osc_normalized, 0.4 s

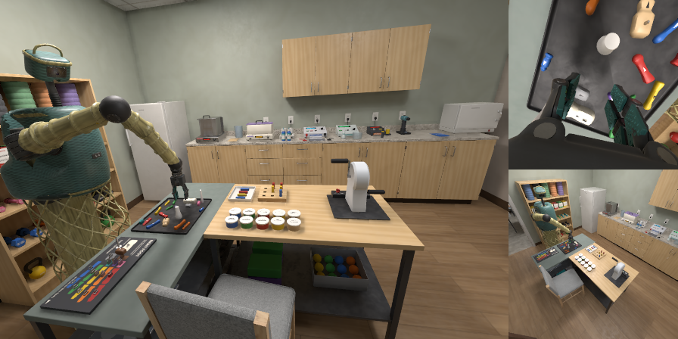R 608 130 106, 0 -1 -100, -99 -13 0, 56. Base. Camera 1313 -1060 712, -16 93 -33, 99 15 -6

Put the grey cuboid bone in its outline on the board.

[0.065, 0.306, -0.225, 0.003, -0.004, -0.242, 0.01, 0.000, 0.000, 0.000]
